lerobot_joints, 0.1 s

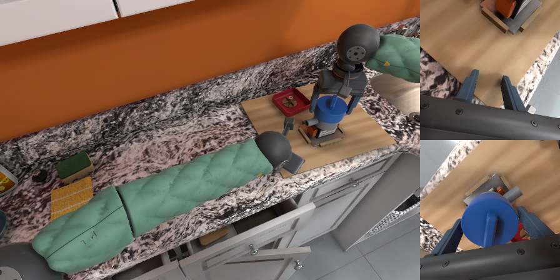R joints 45 107 -30 119 -72 98 -106, 473 -641 1028, 0 0 -100, 81 58 0, 94. L joints 111 -7 -98 101 -84 42 21, 491 -467 937, 0 -58 -82, -100 -1 0, 41. Torso joints 485. Camera 331 -14 1584, 46 -43 -77, -73 -68 -6
{"right_j1.pos": 45.4, "right_j2.pos": 107.3, "right_j3.pos": -30.1, "right_j4.pos": 118.7, "right_j5.pos": -71.7, "right_j6.pos": 98.2, "right_j7.pos": -106.2, "right_grip.pos": 85, "left_j1.pos": 110.9, "left_j2.pos": -7.0, "left_j3.pos": -98.2, "left_j4.pos": 101.0, "left_j5.pos": -84.1, "left_j6.pos": 42.1, "left_j7.pos": 21.4, "left_grip.pos": 37, "t1.pos": 485.1}

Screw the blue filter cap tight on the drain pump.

{"right_j1.pos": 45.4, "right_j2.pos": 107.3, "right_j3.pos": -30.0, "right_j4.pos": 118.6, "right_j5.pos": -71.6, "right_j6.pos": 98.3, "right_j7.pos": -106.4, "right_grip.pos": 82, "left_j1.pos": 110.7, "left_j2.pos": -7.2, "left_j3.pos": -98.4, "left_j4.pos": 100.9, "left_j5.pos": -84.2, "left_j6.pos": 42.1, "left_j7.pos": 21.4, "left_grip.pos": 37, "t1.pos": 484.6}
